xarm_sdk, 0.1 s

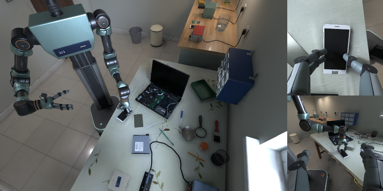R 369 -144 1084, -4 96 -28, 100 6 5, 126, tips 0 -75 146, 12 74 147, -12 74 147. L 439 175 785, 8 -15 -99, -88 -48 0, 42, tips 0 29 146, 12 -28 147, -12 -32 148. Camera 1062 112 1804, -56 21 -80, 42 91 -5
right.set_servo_cartesian([368.6, -144.3, 1084.1, 170.0, -73.5, 102.8])
right.set_gripper_position(850)
right.move_thumb(0.0, -75.0, 145.5)
right.move_index(11.5, 73.7, 146.7)
right.move_middle(-11.5, 73.9, 146.7)
left.set_servo_cartesian([438.5, 175.0, 785.0, -179.8, -9.8, -61.3])
left.set_gripper_position(286)
left.move_thumb(0.0, 29.5, 145.6)
left.move_index(11.5, -27.9, 146.7)
left.move_middle(-11.5, -32.1, 147.7)

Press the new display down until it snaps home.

right.set_servo_cartesian([368.4, -144.3, 1083.9, 170.1, -73.5, 102.8])
right.move_thumb(0.0, -74.9, 145.6)
right.move_index(11.5, 73.6, 146.8)
right.move_middle(-11.5, 74.1, 147.1)
left.set_servo_cartesian([438.6, 176.9, 804.3, -180.0, -9.8, -61.3])
left.set_gripper_position(478)
left.move_thumb(0.0, 43.8, 145.6)
left.move_index(11.5, -43.2, 146.7)
left.move_middle(-11.5, -45.5, 146.7)
